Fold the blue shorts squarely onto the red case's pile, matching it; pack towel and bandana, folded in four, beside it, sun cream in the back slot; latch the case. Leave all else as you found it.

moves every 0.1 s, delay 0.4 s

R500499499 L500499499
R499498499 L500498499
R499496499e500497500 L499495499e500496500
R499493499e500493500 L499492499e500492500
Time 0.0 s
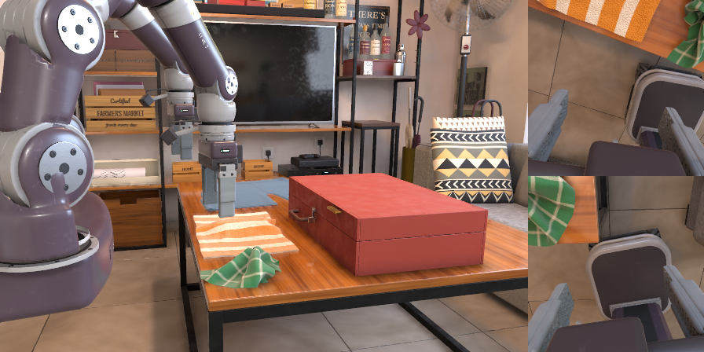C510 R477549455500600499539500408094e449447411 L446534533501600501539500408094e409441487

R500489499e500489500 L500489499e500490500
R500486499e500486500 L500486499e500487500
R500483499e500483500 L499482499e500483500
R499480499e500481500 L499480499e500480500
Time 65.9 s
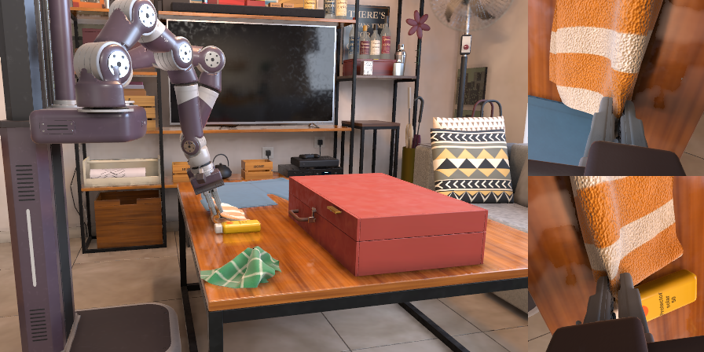C510 R462589594531595507592468522010e434467575 L452589636531595507407531479009e453467637

R486509495501500497500 L487508496501500496500
R487506495501500498500 L487506496501500497500
R487504496500500498500 L487503497
R487503496 L487502497501500499500
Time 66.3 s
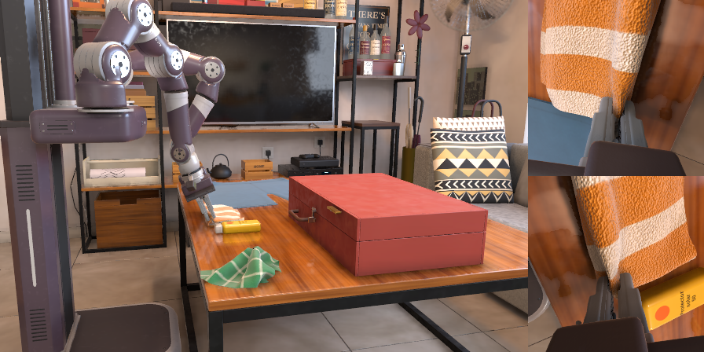C510 R456593593536593509590463521010e428472573 L447593635536593508409536479009e452475639

R488503495500500499500 L487502497
R492503496 L492501498500499499500
Re497503496 Le498503501
L499500499
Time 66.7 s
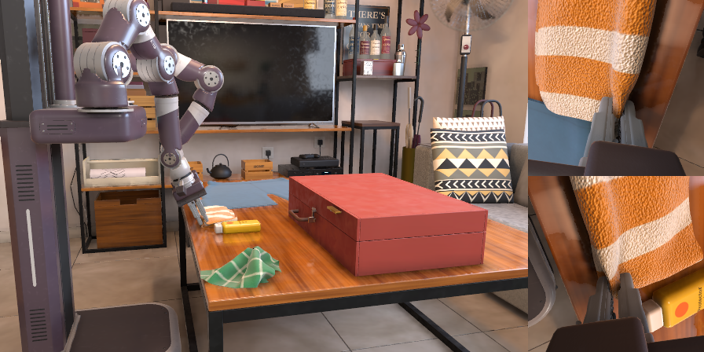C510 R451595592540591510589459521010e422475572 L441596633539592509410540480009e451483639

hold
R499501498499500501510 L499500500501500500510
R499501498499500501506 L500500500501500500507
R499500498499500501518 L500499499500500500516
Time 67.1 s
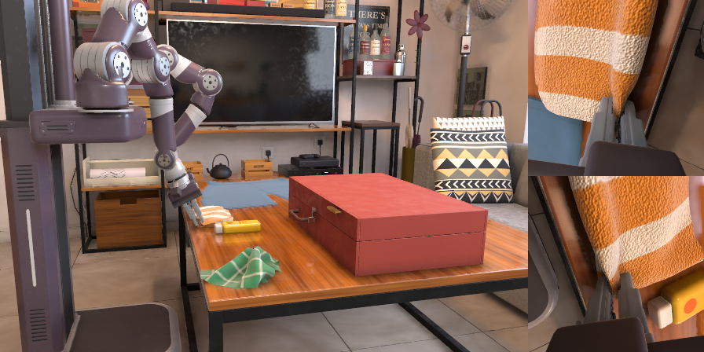C510 R448596592541591510588458520010e419476571 L439596633540591509411541479009e450485640

Re502498505 L500497499
R500498499500501501511 L500497500500500501511
R499492499498501507500 L498493500498500506500
R496487498496500514500 L496486499497500513500
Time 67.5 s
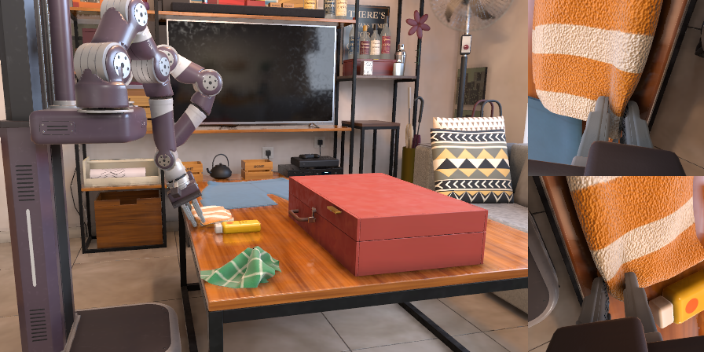C510 R448596591540591510589459521017e419476571 L439596633540591510411541479016e450486639

R495483499496500517500 L496483498496500517500
R496483499496500518500 L495482498496500519500
R496483499496500517500 L495483498496500518500
R496484499496500516500 L496484498496500516500
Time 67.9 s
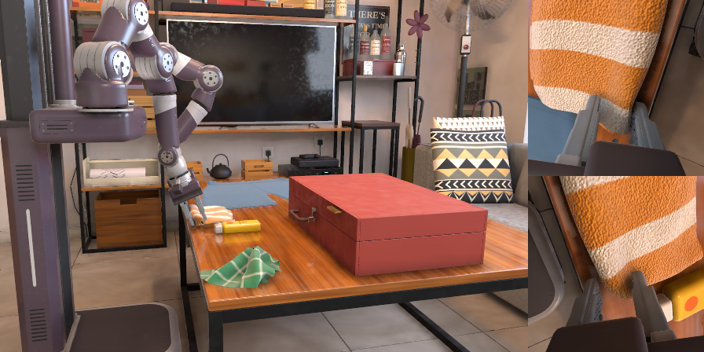C510 R448594591533594507592466521033e421474572 L438594633534594508409534478032e450482639

R501483496497504512507 L501482499497497512507
R511481492499511506500 L511479501498490506500
R518479491500515502506 L517478502499484502513
R520478491500517501500 L519478502500483501500
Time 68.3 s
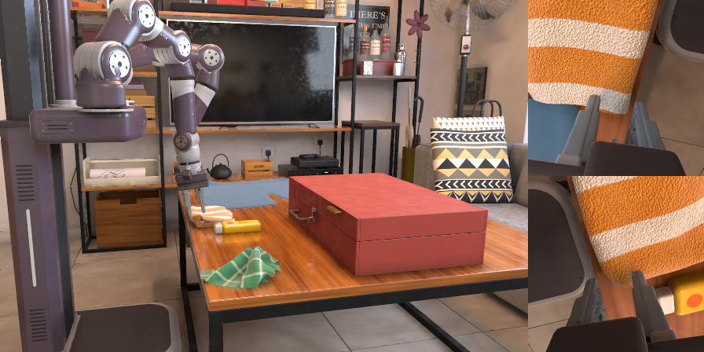C510 R446587591509600502597491522033e433462578 L436587632508600502403509477032e452466637

R515483492500514500500 L515483501500487500500
R507492495 L507492500500494500500
hold
hold
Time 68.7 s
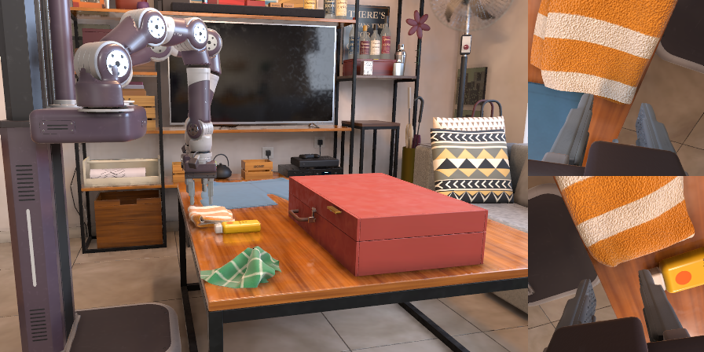C510 R451578588500600500600500506046e444453581 L441578633500600500408500461045e450454636

hold
hold
hold
hold
hold
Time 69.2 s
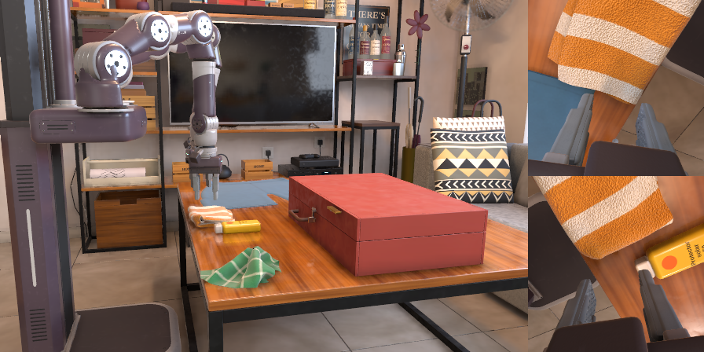C510 R454575587500600500600500497046e448449580 L444575633500600500412500453045e449449635

hold
R500500499
hold
R505494497500504499506 L504494500500496500506
R513485494500511499500 L512485501500489500500
R519480492500516500510 L518479502500484500508
R520479490500517501500 L520478502500483500500
R521478491500517501506 L520479502500483500506
R521478492499517501500e500486476 L519479502500483500500e487484494
R521478492498517501506 L519478502500483500506
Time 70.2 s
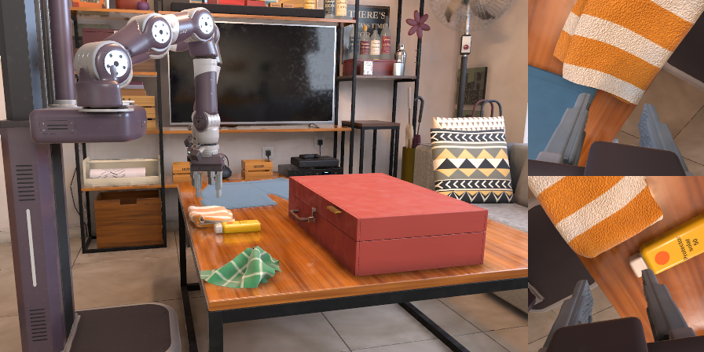C510 R457572585501600500599499489052e450446578 L447572634500600500416500446051e448446634

R520478491498517502500 L518477502500483500500
R517480487496517505505e491493471 L514481499501484501505e489489492
R508488479494516508500e488500469 L502488493502484504500e487496487
R500490473492516511505e489502470 L492490489502484506505
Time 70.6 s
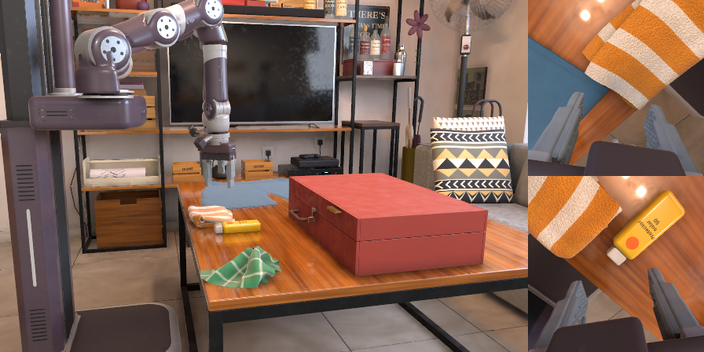C510 R467563581502600502593499464064e456437573 L456563635500600500433500426064e447437632

R499489472491516514500e494502472 L491490488502485507500e499495489
R497487470492517517505e499500470 L491491488502485507505
R490484472496519519500e502494470 L491493487501484507500e501497491
R491485474498518512504e505493476 L491491486501484507504
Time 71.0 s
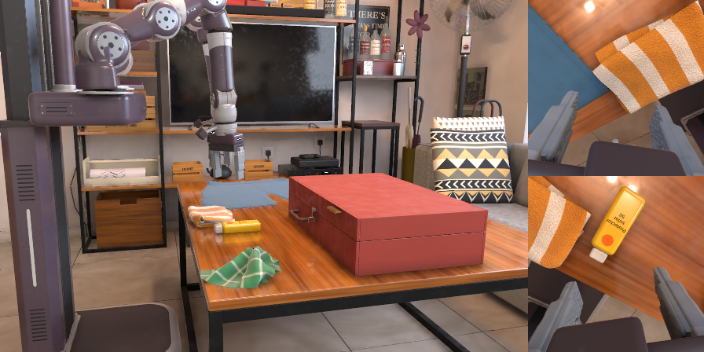C510 R472556574505600502581497441075e458431566 L461556634497600501454499411075e443432629

R496491471496516507500e508495481 L490492487501485508500
R497493470495516506505e508499482 L490493488501484507505
R497492471495516506500e507499482 L491493487502484507500
R497494478496512504500e505499487 L493494490501488506500
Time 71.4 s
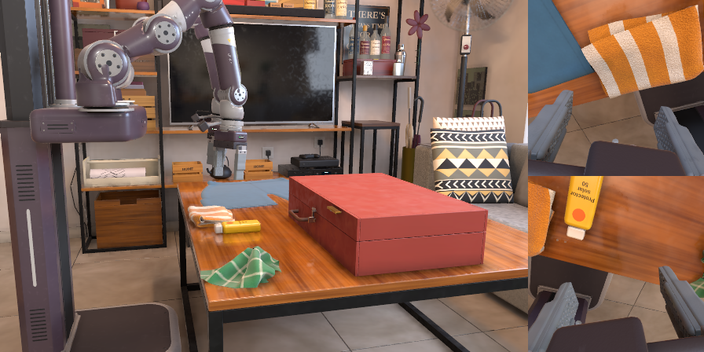C510 R472553562490599493565501424085e457430555 L458552629487599502476499403085e442430624

R499497489e502500495 L496496495
Re501502500
R499499500499500500500
hold
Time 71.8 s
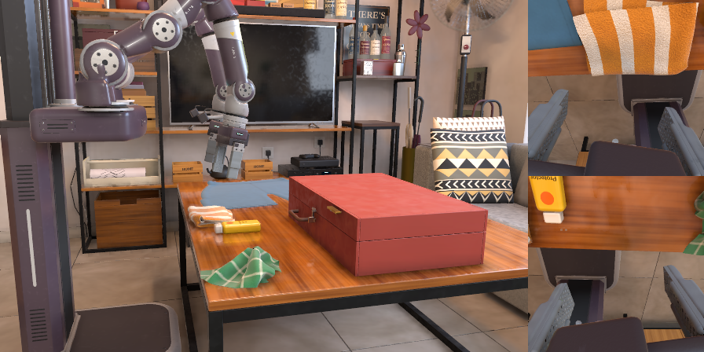C510 R471549550478597491543502410094e460428546 L454549623477597500501500400094e442429621

R499499500
hold
hold
L499500500
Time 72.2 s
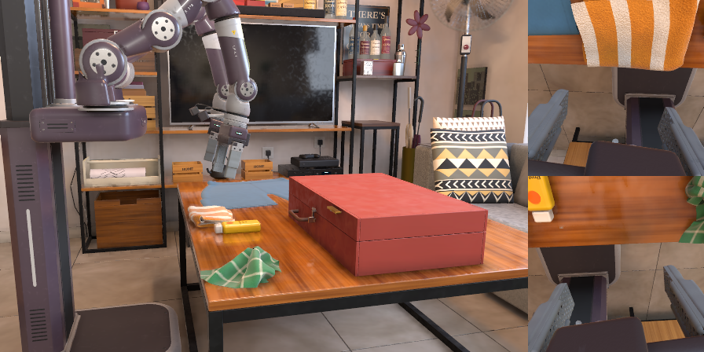C510 R470549547476597490539500408094e461428545 L453548622474597499505500400094e442428621

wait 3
B500497500
B500488500
L499499499 B500476499
B500465499
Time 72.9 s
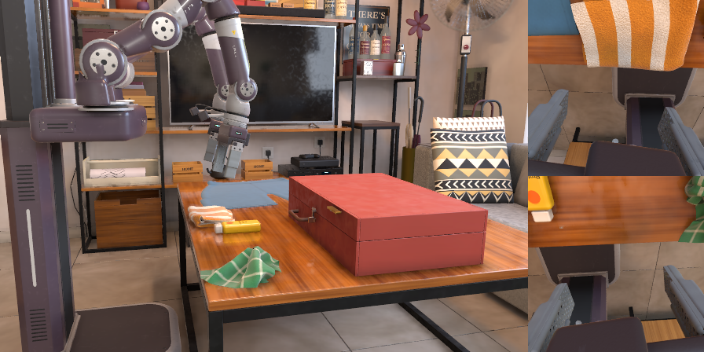C510 R470548547476597490539500408094e461428545 L453548622474597498505500400094e442429621

B500454499
B500446498
B500441498
B500438498
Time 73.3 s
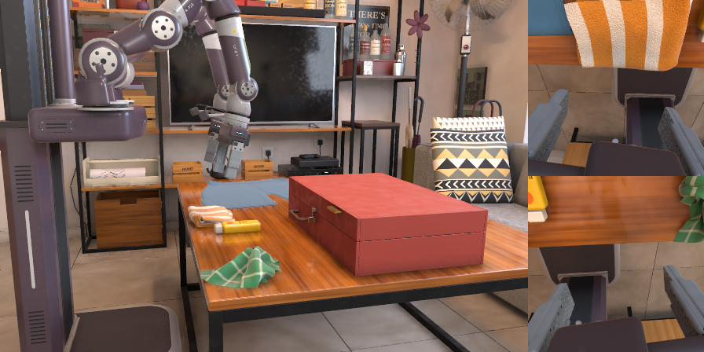C510 R471548543477597490539500408094e462428540 L454549618474597498505499400094e444429615

B500437498
B500439498
B500445498
B500453499
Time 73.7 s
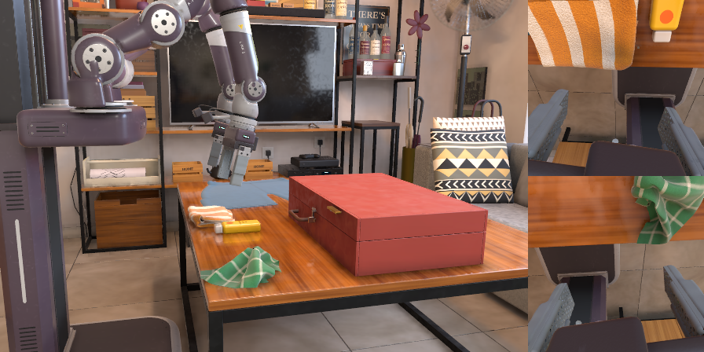C510 R477549519476597490539500408094e467428517 L460548594474597499504500400094e449429593

B500462499
B500473499
B500486500
hold
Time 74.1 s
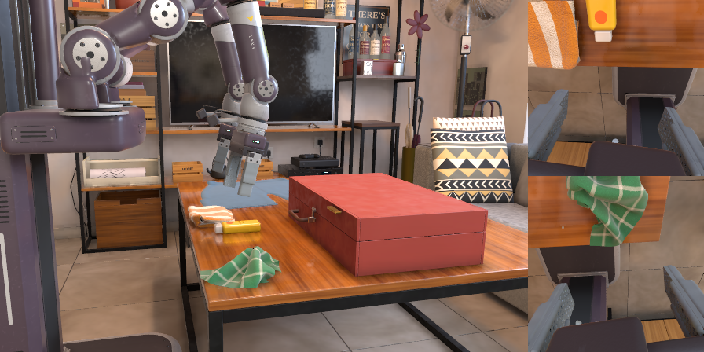C510 R483549492476597491538500408094e473428491 L466548568474597499504500400094e456429567

hold
hold
hold
hold
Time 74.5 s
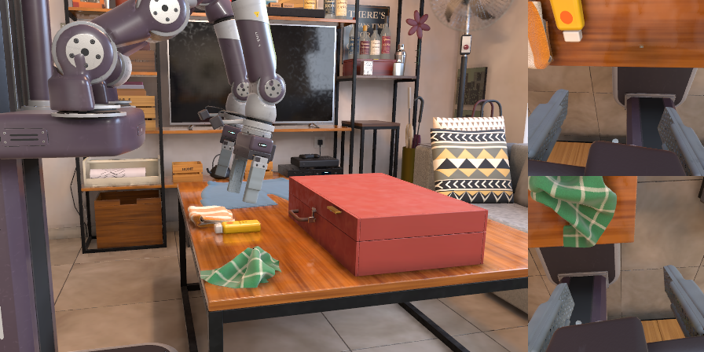C510 R486549480476597491538501407094e476428479 L469548555474597499504500400094e459429555

hold
hold
R504501495501493499496 L499507485500500497492
R509504490502485498492 L499515469500500495484
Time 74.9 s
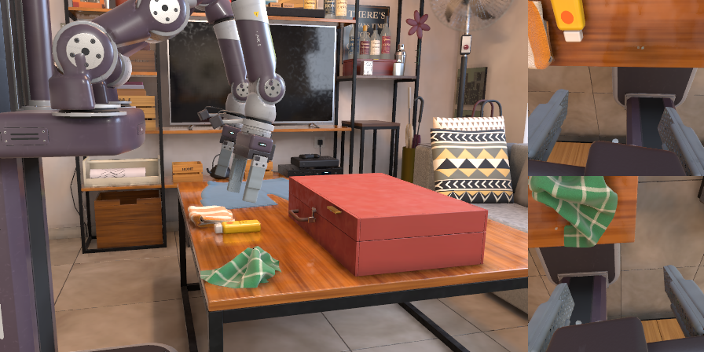C510 R486548481476597490538500407094e476428479 L469549556474597499504500400094e459429555

R511505488503483497500 L499518463501500495500
R511505489503483497496 L499519463500499494491
R511505489502483497500 L499518463500499493500
R510505489502483497496 L498518464500500494492
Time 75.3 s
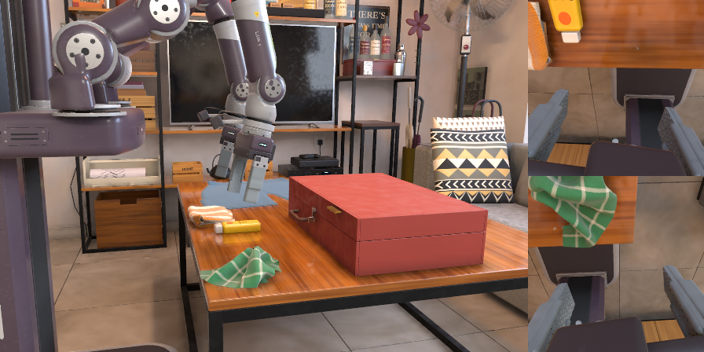C510 R486549480477597490542500409090e476428479 L469550554476597499504500400086e459429553

R510504489503483497500 L499518464500500494500
R511504489503483496496 L499518464499499494491
R511504490502483496500 L499518464499499494500
R511504490502483497496 L500518464500500494492
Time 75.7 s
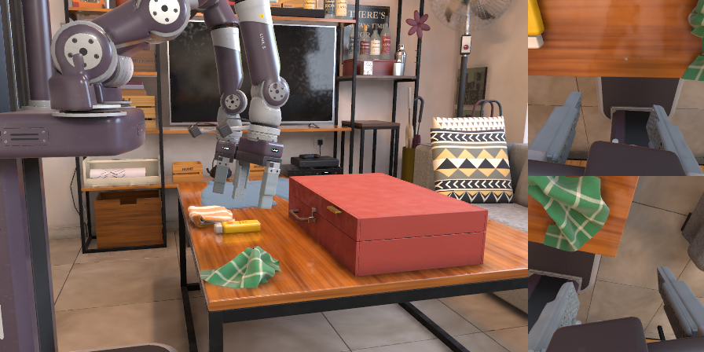C510 R492551475484598489564502423082e478430476 L469558538484599500504501400069e461434540

R511504490502483497500 L501517464500500494500
R510505491502483497500 L501517465499500494500
R506507496501487498500 L499518475499500496500
R502509501500490499500 L499519486
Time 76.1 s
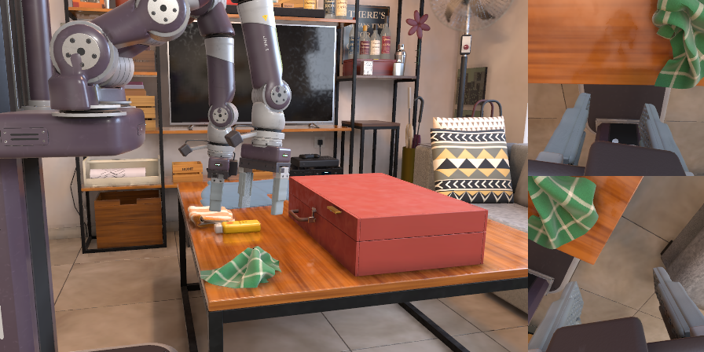C510 R497554470491599490582502443074e480431472 L468567522492600500505501400052e462441526

R501510504500491499500 L499519491500500499500
R500510504500492500500 L499519491
R500510504500492500500 L498520491
R500510504500492499500 L497520492500500500497
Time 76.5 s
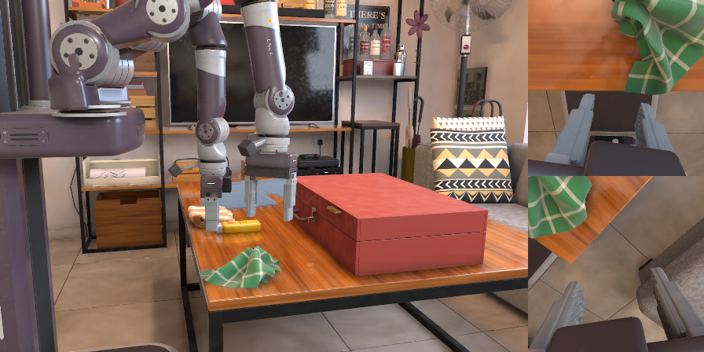C510 R501557466497600492594500466070e483434469 L467576507499600500505500400044e460451512

R499510503500492500500 L497520492500499500497e501520492
R500509503500492500500 L498518493e501519491
R500505503 L499510495499500499500e502511495
L500502498e501503499
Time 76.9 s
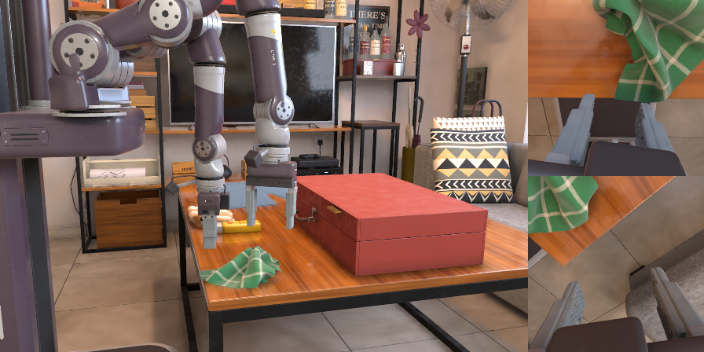C510 R501562468498600492597500477070e485437471 L467585504500600500505500400044e460458508

L500499500e501500500
R499499500 Le501500501
hold
hold
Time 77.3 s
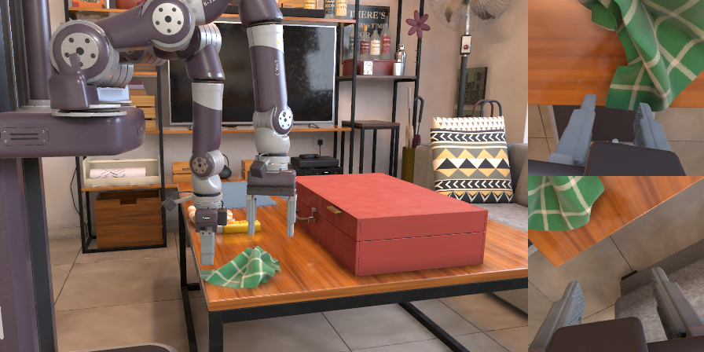C510 R502566469498600491599501487070e487441472 L466592501500600501505501400041e460466505

hold
hold
hold
R498499501
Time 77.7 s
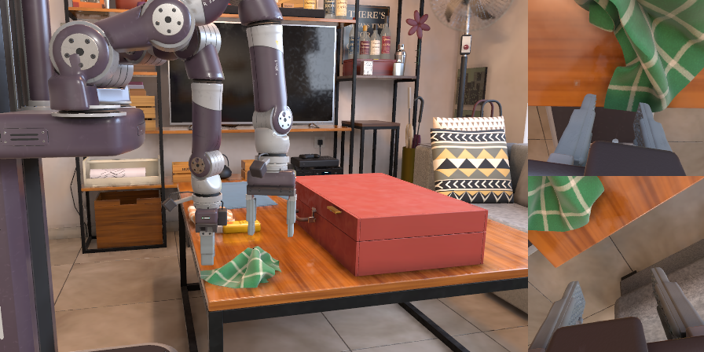C510 R502566469499600492599500487070e487441472 L466592501500600500505500400041e460466505

hold
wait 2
L499503498
L499506496500501500500
L498508496
